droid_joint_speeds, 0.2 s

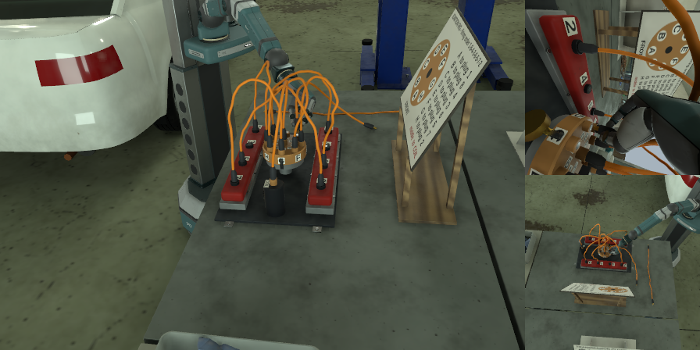R joints 18 66 49 2 -64, 867 -290 1006, 39 -70 -60, 88 46 4, 3, tips 17 33 124, 16 57 125, 7 45 63. Torso joints 664. Base. Camera 1786 -1186 1660, -65 52 -55, 66 75 -7

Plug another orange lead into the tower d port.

[0.00, 0.03, -0.03, 0.00, 0.00, 1.00, 0.000, 0.000, 0.000, 0.000, 0.000, 0.000, 0.000, 0.000, 0.000, 0.000, 0.000, 0.000, 0.00]
